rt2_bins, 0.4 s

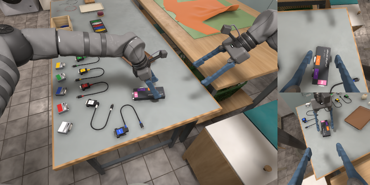R 558 -216 163, -9 62 -78, 99 14 0, 92. L 555 -39 58, 6 -42 -91, -99 -13 0, 84. Camera 95 5 600, 62 5 -79, 7 -100 0

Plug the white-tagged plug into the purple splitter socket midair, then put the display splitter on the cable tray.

0 131 157 106 128 128 128 66 111 196 150 131 128 117 128
